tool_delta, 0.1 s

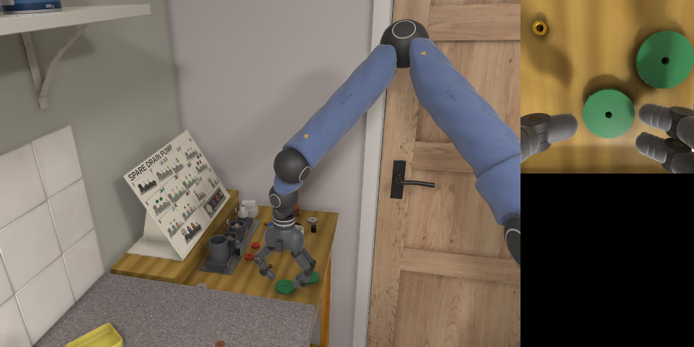R 37 758 975, -1 100 0, 94 1 -35, 55, tips 0 -39 164, 15 39 167, -15 39 167. Base. Camera 795, -2 40 92, 100 4 0

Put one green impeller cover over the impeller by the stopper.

R500500504500500500501t500500500i500500500m500500500 B500500500
